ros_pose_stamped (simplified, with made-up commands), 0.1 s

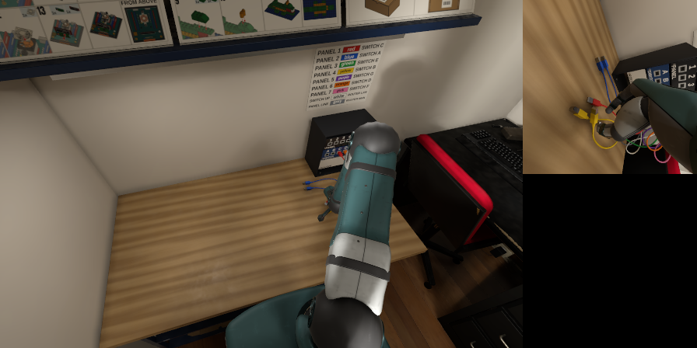R 522 -312 855, 0 -47 -88, 100 -3 2, 14, tips 15 27 124, 15 67 126, 6 43 74. Base. Head -15 49. Camera 16 153 1737, 64 -17 -75, -26 -97 0
pose: {position: {x: 0.5219, y: -0.3115, z: 0.8554}, orientation: {x: 0.697, y: 0.675, z: -0.167, w: 0.173}}
gripper: {position: 0.0135}
thumb: {thumb_x: 0.0146, thumb_y: 0.0269, thumb_z: 0.1240}
index: {index_x: 0.0149, index_y: 0.0674, index_z: 0.1257}
middle: {middle_x: 0.0062, middle_y: 0.0435, middle_z: 0.0743}
base: {forward: 0.0000, left: 0.0000, turn_left: 0.000}
head: {pan: -0.259, tilt: 0.850}

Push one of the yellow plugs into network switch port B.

pose: {position: {x: 0.5176, y: -0.2994, z: 0.8354}, orientation: {x: 0.645, y: 0.704, z: -0.196, w: 0.222}}
gripper: {position: 0.0138}
thumb: {thumb_x: 0.0141, thumb_y: 0.0271, thumb_z: 0.1239}
index: {index_x: 0.0156, index_y: 0.0673, index_z: 0.1258}
middle: {middle_x: 0.0062, middle_y: 0.0435, middle_z: 0.0745}
base: {forward: 0.0002, left: 0.0000, turn_left: 0.000}
